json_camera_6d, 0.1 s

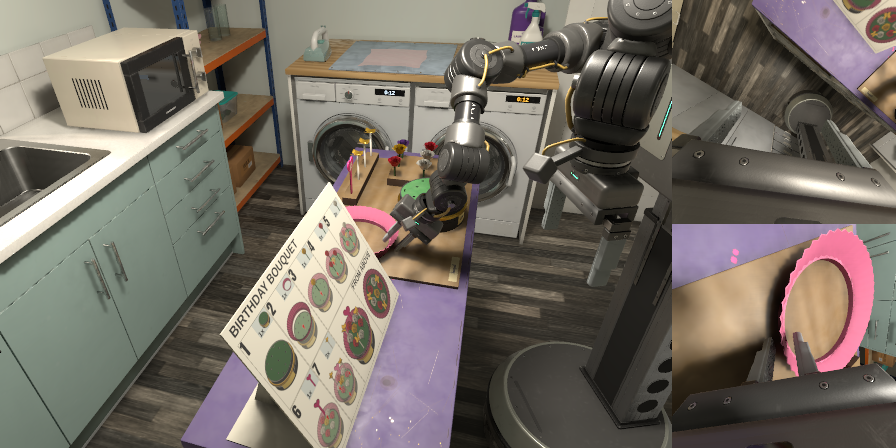R 139 43 1170, -48 56 68, -77 -64 -2, 26. L 308 29 627, 4 82 57, -11 -56 82, 110. Camera 739, -4 -82 -57
{"right": {"position": [0.139, 0.043, 1.170], "rotation": [-0.423, 0.528, -0.736, -0.769, -0.639, -0.016], "gripper": 0.026}, "left": {"position": [0.308, 0.029, 0.627], "rotation": [-0.994, 0.093, -0.065, -0.106, -0.560, 0.822], "gripper": 0.110}}

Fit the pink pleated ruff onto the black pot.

{"right": {"position": [0.139, 0.043, 1.170], "rotation": [-0.423, 0.527, -0.737, -0.769, -0.639, -0.017], "gripper": 0.000}, "left": {"position": [0.308, 0.029, 0.627], "rotation": [-0.994, 0.093, -0.065, -0.106, -0.560, 0.822], "gripper": 0.110}}
